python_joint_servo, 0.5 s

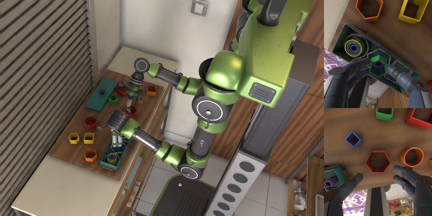R joints -15 8 99 37 -95 112, 495 -59 938, 0 -3 -100, 2 -100 3, 60, tips 0 -39 146, 12 38 147, -12 38 147. L joints 3 -6 114 32 -85 128, 456 169 938, -1 2 -100, 60 -80 -2, 30, tips 0 25 145, 12 -23 146, -12 -23 147. Torso joints 721. Base. Camera 6 901 2162, 22 -62 -75, -89 -44 11
right.servo_j([-0.266, 0.144, 1.726, 0.638, -1.659, 1.949])
right.gripper.move(0.060)
right.move_thumb(0.000, -0.039, 0.146)
right.move_index(0.012, 0.038, 0.147)
right.move_middle(-0.012, 0.038, 0.147)
left.servo_j([0.048, -0.107, 1.996, 0.560, -1.476, 2.232])
left.gripper.move(0.030)
left.move_thumb(0.000, 0.025, 0.145)
left.move_index(0.012, -0.023, 0.146)
left.move_middle(-0.012, -0.023, 0.147)
torso.move(0.721)
base.move(0.000, 0.000, 0.000)

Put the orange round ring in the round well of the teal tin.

right.servo_j([-0.041, 0.180, 1.647, 0.690, -1.857, 1.624])
right.gripper.move(0.061)
right.move_thumb(0.000, -0.040, 0.145)
right.move_index(0.012, 0.039, 0.147)
left.servo_j([0.032, -0.131, 2.003, 0.559, -1.454, 2.238])
left.gripper.move(0.016)
left.move_thumb(0.000, 0.017, 0.143)
left.move_index(0.012, -0.017, 0.145)
left.move_middle(-0.012, -0.017, 0.145)
